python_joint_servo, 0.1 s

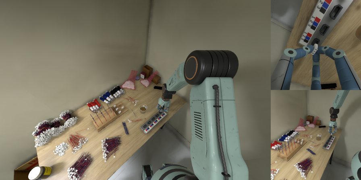R joints 4 41 107 -1 26 -41, 455 -34 70, -2 -1 -100, 79 61 -2, 6, tips 0 -14 147, 7 6 145, -8 5 145. Torso joints 288. Base. Camera 49 206 796, 65 -3 -76, -5 -100 0
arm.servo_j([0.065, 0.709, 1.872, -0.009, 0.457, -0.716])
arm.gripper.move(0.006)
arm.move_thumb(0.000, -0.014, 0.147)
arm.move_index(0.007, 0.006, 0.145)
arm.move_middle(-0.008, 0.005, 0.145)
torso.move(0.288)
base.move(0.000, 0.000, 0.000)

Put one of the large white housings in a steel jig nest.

arm.servo_j([0.067, 0.720, 1.869, 0.000, 0.449, -0.731])
arm.gripper.move(0.000)
arm.move_thumb(0.000, -0.007, 0.143)
arm.move_index(0.005, 0.002, 0.143)
arm.move_middle(-0.006, 0.002, 0.144)
